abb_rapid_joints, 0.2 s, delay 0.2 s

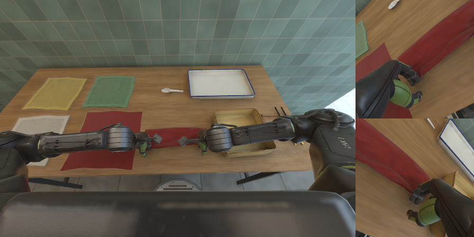R joints 62 40 -98 136 36 -93 96, 289 -110 27, -27 -6 -96, 96 1 -27, 20, tips 15 29 124, 24 65 125, 6 64 125, -10 40 66, -21 39 60. L joints 48 51 -83 139 35 -88 87, 278 138 29, -32 -6 -95, -95 0 32, 20, tips 15 -29 124, 24 -64 125, 6 -64 125, -10 -40 66, -21 -39 59. Torso joints 450. Base. Head 0 57. Camera 92 0 585, 54 0 -84, 0 -100 0
T_ROB_R: MoveAbsJ [62.2,40.0,-98.2,135.9,35.6,-92.9,95.8], vmax, fine, tool0;
T_ROB_R: g_MoveTo 20.1;
T_ROB_R: Set_thumb [14.9,29.2,124.3];
T_ROB_R: Set_index [23.8,64.6,125.1];
T_ROB_R: Set_middle [6.1,64.1,125.1];
T_ROB_R: Set_ring [-9.7,40.4,66.0];
T_ROB_R: Set_little [-21.3,39.1,59.6];
T_ROB_L: MoveAbsJ [48.0,51.3,-82.8,139.3,35.4,-88.3,87.0], vmax, fine, tool0;
T_ROB_L: g_MoveTo 19.9;
T_ROB_L: Set_thumb [14.9,-29.1,124.2];
T_ROB_L: Set_index [23.9,-64.1,125.0];
T_ROB_L: Set_middle [6.1,-64.0,125.3];
T_ROB_L: Set_ring [-9.8,-40.2,65.9];
T_ROB_L: Set_little [-21.3,-38.8,59.2];
Set_torso [450.0];
Set_base [0.0,0.0,0.0];
Set_head [-0.1,57.2];

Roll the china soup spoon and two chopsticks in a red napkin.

T_ROB_R: MoveAbsJ [63.8,39.5,-96.8,137.0,38.7,-94.5,96.1], vmax, fine, tool0;
T_ROB_R: g_MoveTo 20.2;
T_ROB_R: Set_thumb [14.7,29.2,124.5];
T_ROB_R: Set_index [23.8,64.5,124.9];
T_ROB_R: Set_middle [5.9,64.7,125.2];
T_ROB_R: Set_ring [-9.8,40.3,65.3];
T_ROB_R: Set_little [-20.7,39.5,58.9];
T_ROB_L: MoveAbsJ [49.6,52.5,-81.0,140.5,39.3,-89.2,86.3], vmax, fine, tool0;
T_ROB_L: g_MoveTo 20.0;
T_ROB_L: Set_thumb [14.8,-28.2,124.8];
T_ROB_L: Set_index [24.0,-64.8,125.1];
T_ROB_L: Set_middle [6.0,-64.4,125.2];
T_ROB_L: Set_ring [-9.9,-40.2,66.2];
T_ROB_L: Set_little [-21.1,-38.8,59.2];
Set_base [0.0,-0.1,0.0];
